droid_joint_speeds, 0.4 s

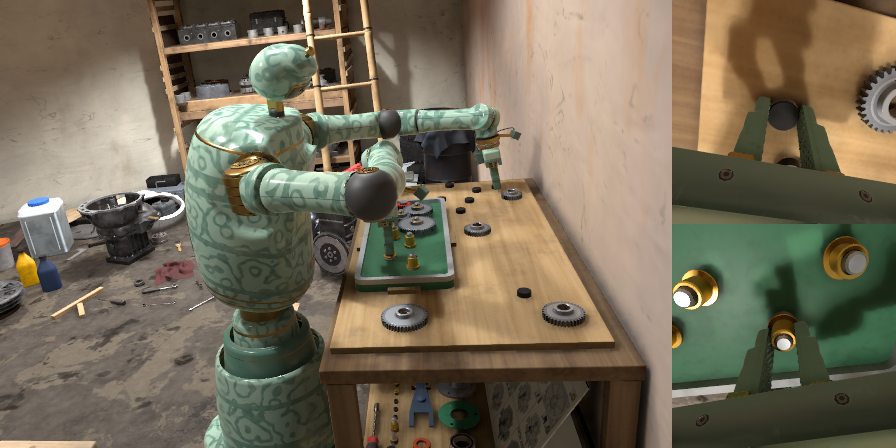R joints 110 37 -95 133 -120 103 -123, 372 -120 64, -1 0 -100, 10 -99 0, 21. L joints 95 42 -78 56 109 -98 44, 677 390 30, 16 0 -99, 0 -100 0, 27. Torso joints 213. Base. Camera 470 -1356 617, -16 92 -36, 99 13 -11

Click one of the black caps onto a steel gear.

[-0.01, 0.00, -0.01, 0.00, -0.01, -0.01, 0.00, 0.67, 0.12, 0.04, 0.01, 0.14, 0.11, -0.19, 0.17, 1.00, 0.000, 0.000, 0.000, 0.000]
